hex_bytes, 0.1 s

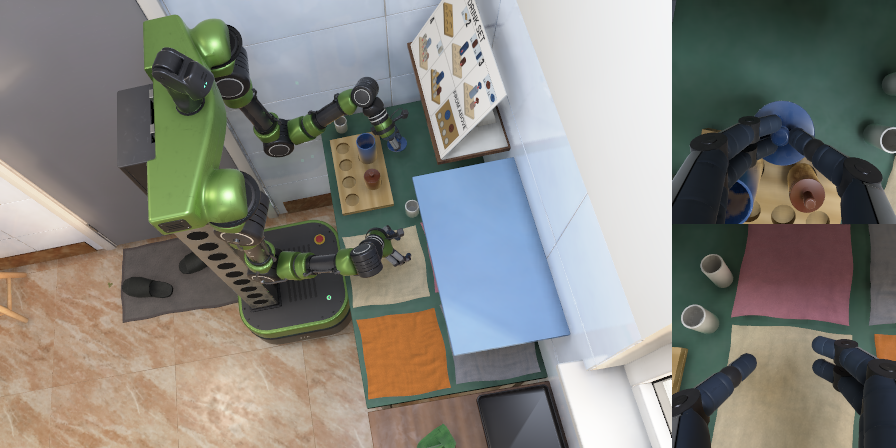R -21 1667 619, 50 85 16, 30 0 -95, 50, tips 0 -34 145, 12 33 147, -12 33 147. L -18 1663 993, 30 95 8, 27 0 -96, 7, tips 0 12 145, 12 -11 146, -12 -13 146. Base. Camera 1825, -12 91 39, 99 13 0

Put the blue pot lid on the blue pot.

8008008008008008009A080080080080080080080080080073B76B7B882B7EB7A6FFF800800800800800800800800800800800800
